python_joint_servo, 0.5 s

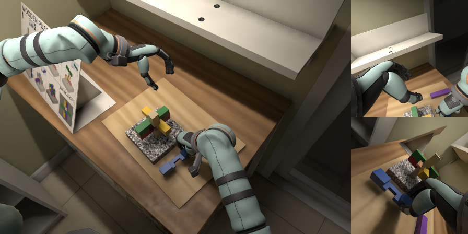R joints 66 17 -48 76 89 -77 -5, 517 85 797, 0 0 -100, 12 99 0, 19, tips 13 23 104, 17 55 105, 3 55 105. L joints 69 74 -35 117 94 -79 97, 544 176 1043, 7 -48 -88, -100 -8 -3, 46, tips 12 -10 105, 17 -69 105, 3 -68 105. Torso joints 190. Base. Camera 270 -147 1507, 38 40 -84, 66 -75 -6
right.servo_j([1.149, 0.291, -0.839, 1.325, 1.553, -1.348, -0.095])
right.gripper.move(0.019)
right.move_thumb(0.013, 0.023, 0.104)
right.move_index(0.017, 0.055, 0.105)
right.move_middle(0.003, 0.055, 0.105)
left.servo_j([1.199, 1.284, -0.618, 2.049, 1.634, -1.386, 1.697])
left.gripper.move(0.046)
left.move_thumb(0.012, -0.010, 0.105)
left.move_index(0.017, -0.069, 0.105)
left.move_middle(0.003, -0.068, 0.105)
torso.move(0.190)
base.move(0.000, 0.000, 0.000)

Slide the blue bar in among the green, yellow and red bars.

right.servo_j([1.170, 0.301, -0.835, 1.345, 1.575, -1.372, -0.063])
right.gripper.move(0.004)
right.move_thumb(0.014, 0.038, 0.100)
right.move_index(0.017, 0.045, 0.102)
right.move_middle(0.003, 0.048, 0.103)
left.servo_j([1.241, 1.285, -0.642, 2.060, 1.637, -1.439, 1.833])
left.move_thumb(0.013, -0.010, 0.105)
